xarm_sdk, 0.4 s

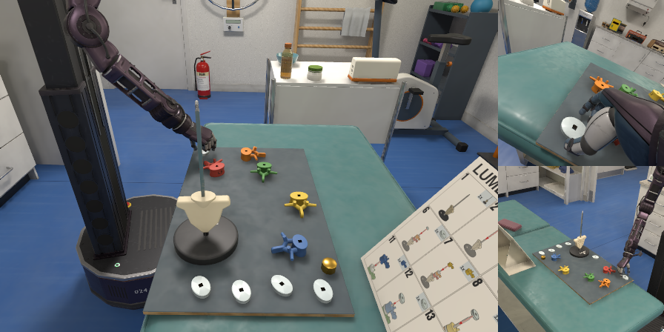R 287 -191 30, 9 32 -94, 97 -26 0, 29, tips 13 11 105, 13 68 105, 5 37 62, -8 34 56, -18 33 50. Base. Camera 211 -1105 525, 21 82 -53, 97 -23 2
arm.set_servo_cartesian([287.1, -190.8, 30.4, 179.7, -19.4, 75.2])
arm.set_gripper_position(307)
arm.move_thumb(12.6, 10.8, 104.6)
arm.move_index(12.9, 68.3, 105.4)
arm.move_middle(4.7, 36.8, 62.0)
arm.move_ring(-7.9, 33.7, 55.6)
arm.move_little(-18.1, 33.0, 49.7)
base.move(0.0, 0.0, 0.0)

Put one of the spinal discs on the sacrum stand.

arm.set_servo_cartesian([285.9, -189.5, 21.3, 179.8, -19.2, 75.1])
arm.set_gripper_position(306)
arm.move_thumb(12.8, 10.8, 104.7)
arm.move_index(13.0, 68.4, 105.4)
arm.move_middle(4.7, 36.9, 61.9)
arm.move_little(-18.0, 33.0, 49.6)
base.move(-0.2, -0.1, 0.0)
